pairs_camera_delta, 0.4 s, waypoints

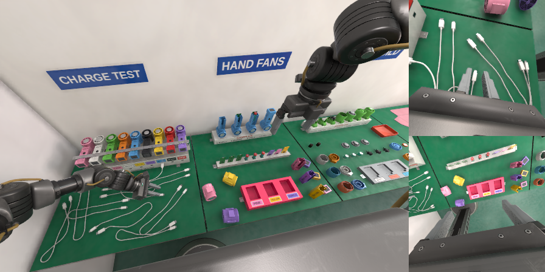R 289 -27 496, 0 65 76, 98 -14 12, 110. L -245 288 774, 61 46 64, 11 75 -65, 24. Base. Camera 837, 0 -65 -76

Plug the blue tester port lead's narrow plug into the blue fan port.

R: position x=+0 y=+0 z=-1 | L: position x=+0 y=+4 z=+1 rotation rx=-0.1 ry=+0.0 rz=+0.1 | base forward=+0 left=+0 turn_left=+0.0
